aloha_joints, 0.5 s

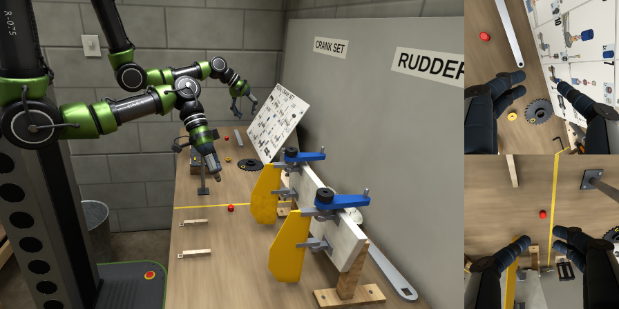R joints -27 -11 111 -41 -96 -66, 436 -137 148, 33 7 -94, -8 100 5, 30, tips 0 -24 145, 12 23 147, -12 23 147. L joints 19 6 93 32 -51 128, 611 351 173, 31 8 -95, 90 -34 27, 43, tips 0 30 145, 12 -30 147, -12 -29 147. Torso joints 777. Base. Camera 379 -832 539, 13 89 -43, 99 -13 3
[0.330, 0.099, 1.628, 0.563, -0.893, 2.239, 0.34, 0.000, 0.030, 0.145, 0.012, -0.030, 0.147, -0.012, -0.029, 0.147, -0.463, -0.197, 1.930, -0.722, -1.681, -1.152, 0.24, 0.000, -0.024, 0.145, 0.012, 0.023, 0.147, -0.012, 0.023, 0.147, 0.777, 0.000, 0.000, 0.000]

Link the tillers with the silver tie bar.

[0.462, 0.098, 1.404, 0.624, -0.632, 2.202, 0.18, 0.000, 0.023, 0.144, 0.012, -0.023, 0.146, -0.012, -0.021, 0.146, -0.463, -0.197, 1.930, -0.722, -1.682, -1.152, 0.24, 0.000, -0.025, 0.145, 0.012, 0.023, 0.147, -0.012, 0.024, 0.147, 0.777, 0.000, 0.000, 0.000]
